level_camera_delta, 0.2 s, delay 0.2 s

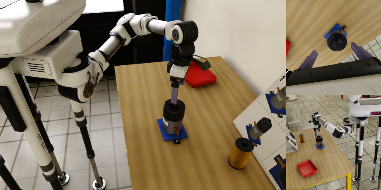R 129 501 648, 0 100 -1, -35 -1 -94, 110. Base. Camera 1535, 0 63 78, 100 0 0

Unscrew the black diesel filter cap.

R501507499500501500500 B500500500
